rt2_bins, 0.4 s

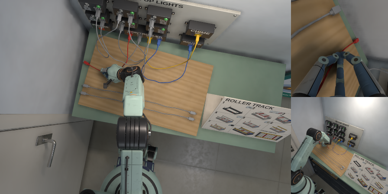R 533 258 885, 10 70 -71, 90 24 37, 0, tips 0 -3 148, 6 5 149, -5 6 148. Base. Camera 347 27 2015, 8 -1 -100, 17 -98 2

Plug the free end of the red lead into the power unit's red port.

0 128 133 140 124 129 123 220 128 97 137 159 146 143 98 145 142 128 128 128
